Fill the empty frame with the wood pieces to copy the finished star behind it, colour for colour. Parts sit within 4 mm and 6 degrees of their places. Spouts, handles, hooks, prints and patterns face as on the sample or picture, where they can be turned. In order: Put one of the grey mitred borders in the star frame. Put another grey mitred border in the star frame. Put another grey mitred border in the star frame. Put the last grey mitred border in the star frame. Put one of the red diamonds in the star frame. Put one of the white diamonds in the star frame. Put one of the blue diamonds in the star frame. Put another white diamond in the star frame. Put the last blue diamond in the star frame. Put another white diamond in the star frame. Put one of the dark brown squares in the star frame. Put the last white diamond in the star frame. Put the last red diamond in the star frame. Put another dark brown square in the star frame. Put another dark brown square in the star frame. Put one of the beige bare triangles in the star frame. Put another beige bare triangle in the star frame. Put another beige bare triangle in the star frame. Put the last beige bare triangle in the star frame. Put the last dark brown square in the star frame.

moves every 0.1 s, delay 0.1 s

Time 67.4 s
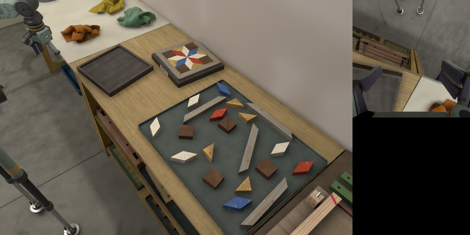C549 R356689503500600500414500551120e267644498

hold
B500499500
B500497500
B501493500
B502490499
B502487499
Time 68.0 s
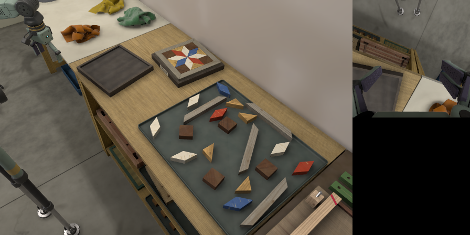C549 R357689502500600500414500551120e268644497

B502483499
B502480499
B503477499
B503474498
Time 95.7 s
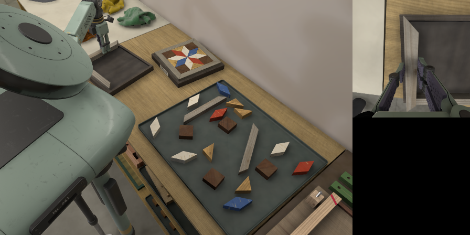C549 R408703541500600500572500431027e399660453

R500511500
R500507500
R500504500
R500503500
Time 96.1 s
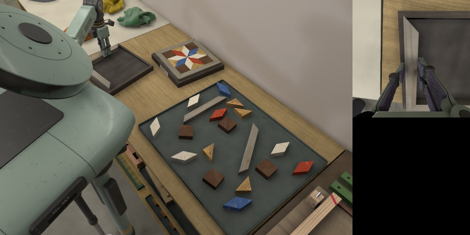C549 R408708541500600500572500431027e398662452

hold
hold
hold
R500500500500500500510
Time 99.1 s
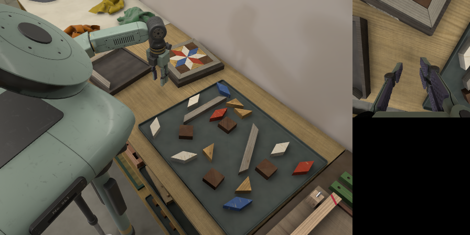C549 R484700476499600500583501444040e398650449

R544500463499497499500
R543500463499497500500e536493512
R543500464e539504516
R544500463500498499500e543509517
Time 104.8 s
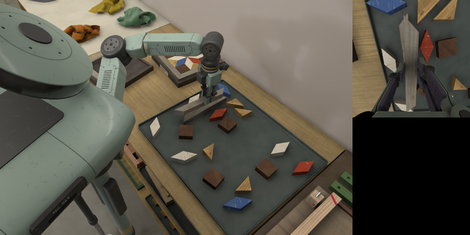C549 R529695446500600500549500413027e442653462

R462500541500517501500e459497494
R461499541500517500500e462502494
R461499541500518500500e463498491
R462500540501518500500e468498491
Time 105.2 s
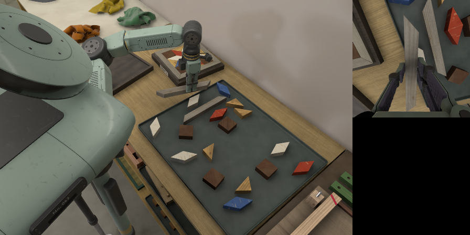C549 R512695464500600500525500403027e424654460

R461499541501518501500e472502492
R461500541500517501500e475496490
R462500540500517500500e477494489
R461499541501518500500e480502492
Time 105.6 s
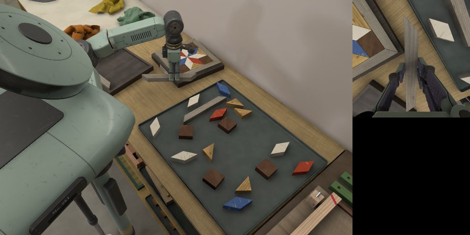C549 R496695481500600499500499400027e411653456

R462500540501517500500
R461501541500517501500e487501494
R462500540500517501500e491492493
R462499541501518500500e494496496
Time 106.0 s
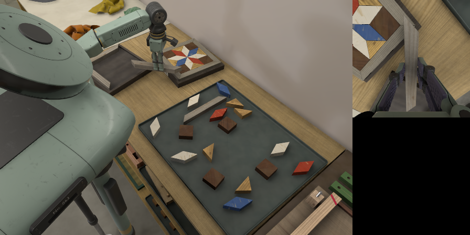C549 R479695499500600499474499403027e404655454

R462499541501518500500
R463501540501517500500
R463502540501517501500
R464504538501516501500
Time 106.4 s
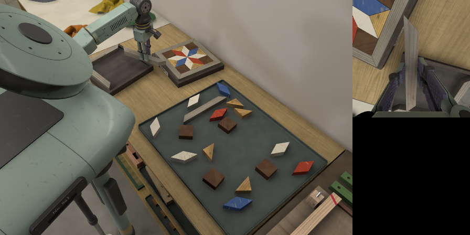C549 R462695517500600499450500413027e402655453

R469507533501514501500
R476510527501512500500
R486512517501508500500
R493512509
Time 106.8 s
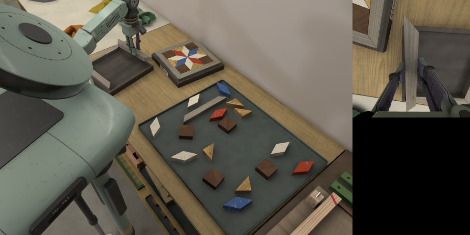C549 R449698531500600499433500426027e405658455

R498507503
R501502500500501500500
hold
R501500500
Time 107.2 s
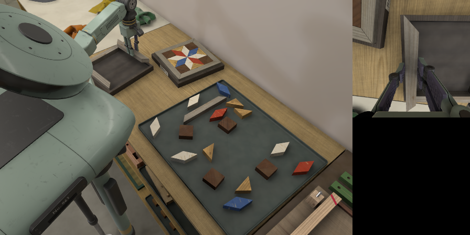C549 R447701533500600500431500428027e405659455

hold
R500501500
R500502500
R499504500
R500507500
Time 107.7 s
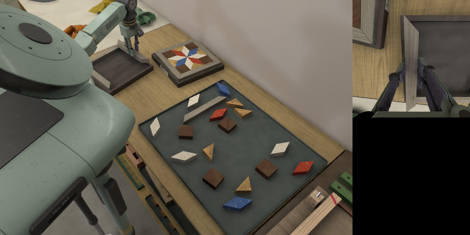C549 R447702533500600500430500428027e405660455

R500511500
R500513500
R500512500
R500507501
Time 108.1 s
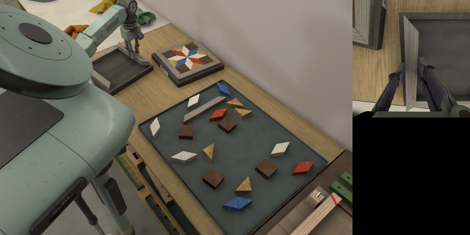C549 R447706533500600500430500428027e404662455

R501505500500500500500
R501503500
R500501500
hold
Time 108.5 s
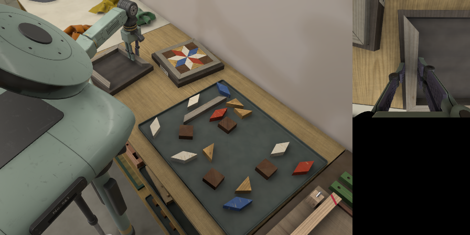C549 R447708533500600500431500428027e404663456

hold
hold
R500500500500500500510
R500500500500500500506
hold
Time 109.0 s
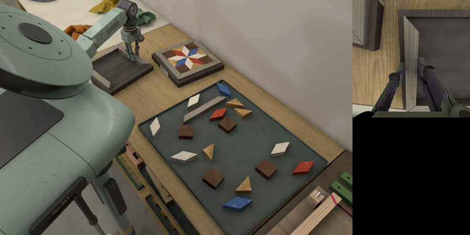C549 R447709533500600500431500428027e404663456

hold
hold
hold
R500491500
R503483498500499500507
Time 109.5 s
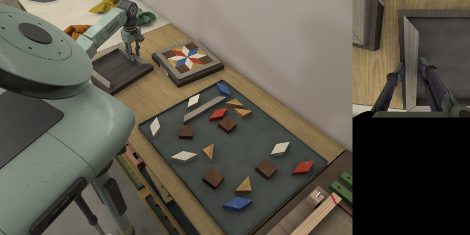C549 R447709533500600500431500428033e404663456

R514480488501494500500
R525484477500488500500
R533488468500485500500
R538493464500483500500
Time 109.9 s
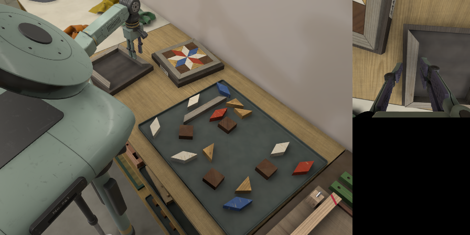C549 R452701528500600500437500422040e403659455

R539498463499482500500
R538500464499482500500
R539500463499482499500
R539500464499482499500
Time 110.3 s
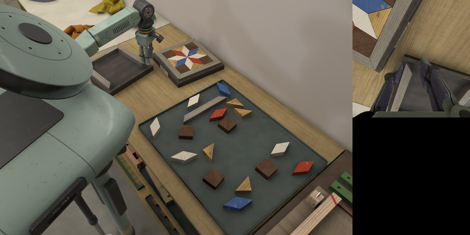C549 R468700513499600501459500409040e403656453

R540500463499482499500
R539500463500482500500
R539500463500482500500
R539500464499482499500
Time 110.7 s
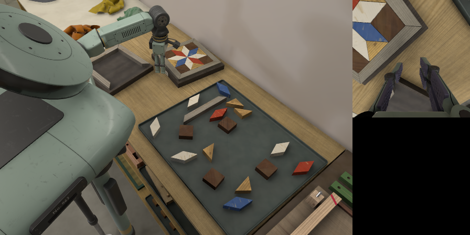C549 R485700497499600501485501401040e407653454

R540500463499482499500
R539500464500482500500
R539500463500482500500
R539500463499482499500
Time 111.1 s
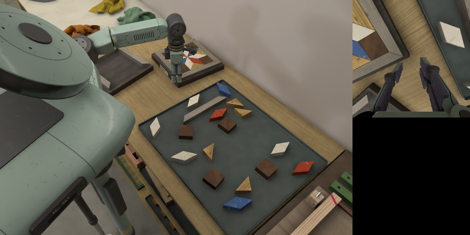C549 R502700481499600501511501401040e416648456

R538501464499482499500e530501508
R538501464500482500500e534508510
R538502465500483500500
R537503466500484499500
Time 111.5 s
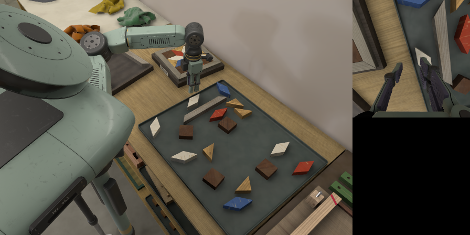C549 R518700465499600500537501407040e429647459

R532504470500485499500e530498501
R525507476500488500500e527511505
R516509486499493500500e517515506
R509509492499496499500
